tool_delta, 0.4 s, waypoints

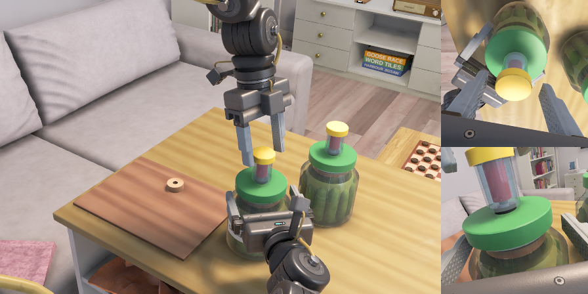R 89 562 733, -19 0 98, 98 0 19, 110. L 86 470 740, 15 97 -18, 77 -1 64, 64. Camera 1429, 1 53 85, 100 -2 0

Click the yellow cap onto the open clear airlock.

R508499430500500499500 L495502446500500500500
